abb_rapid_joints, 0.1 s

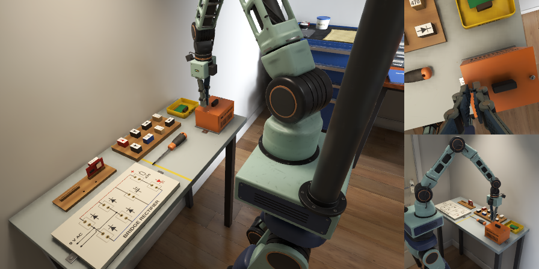R joints 22 33 -12 107 10 39 -40, 438 -248 134, 1 -1 -100, 1 -100 1, 8. Torso joints 422. Base. Camera -75 551 655, 45 -67 -59, -85 -53 -4
MoveAbsJ [21.9,33.4,-11.7,107.4,10.2,39.4,-39.9], vmax, fine, tool0;
g_MoveTo 7.8;
Set_torso [422.4];
Set_base [0.0,0.0,0.0];

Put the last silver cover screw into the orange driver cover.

MoveAbsJ [22.0,33.3,-11.7,108.2,10.1,38.6,-40.1], vmax, fine, tool0;
g_MoveTo 5.6;
Set_base [-0.1,-0.1,0.0];
